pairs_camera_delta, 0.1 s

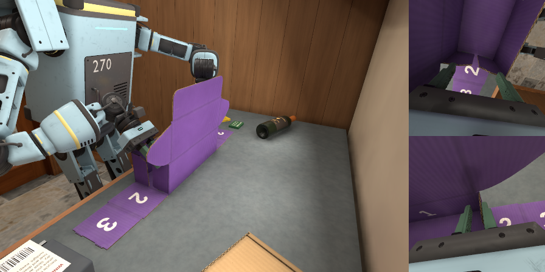R -128 73 677, 66 75 -2, -44 36 -83, 22. L -9 -62 952, -4 91 41, -90 -21 38, 87. Base. Camera 450, 3 -91 -41

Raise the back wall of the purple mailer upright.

R: position x=-9 y=-20 z=-15 rotation rx=+5.8 ry=-4.7 rz=+12.2 grip=-3 | L: position x=-1 y=+8 z=+5 rotation rx=+0.1 ry=+0.2 rz=-0.3 grip=-1 | base forward=+0 left=+0 turn_left=+0.0
